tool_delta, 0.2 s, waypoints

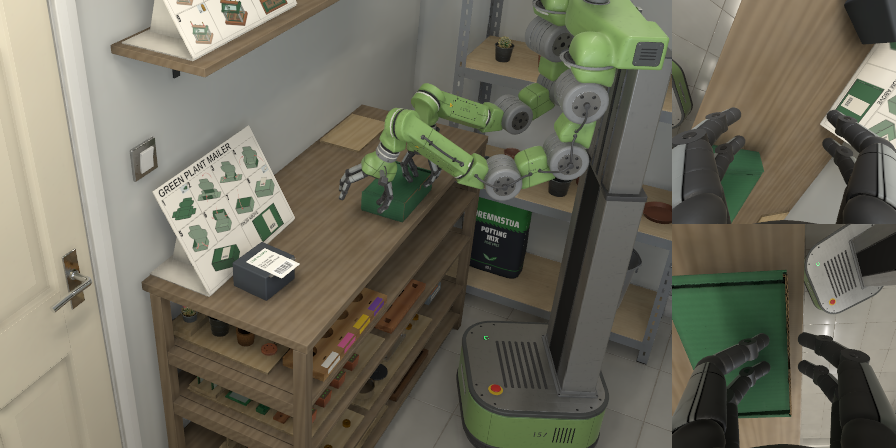R 282 1223 2128, 0 100 0, 87 0 -49, 31, tips 19 -24 146, 18 24 147, -18 24 146, -18 -25 146. L 98 1164 1909, -37 92 8, -93 -37 -4, 96, tips 18 56 147, 18 -56 147, -18 -55 147, -18 56 146. Base. Camera 1306, 1 55 84, 100 -2 0

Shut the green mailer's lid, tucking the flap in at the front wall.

R499500481500500500501t500499500i500501500m500501500r500501500 L500500500501500500499t500500500i500500500m500499500r500500500 B500500500
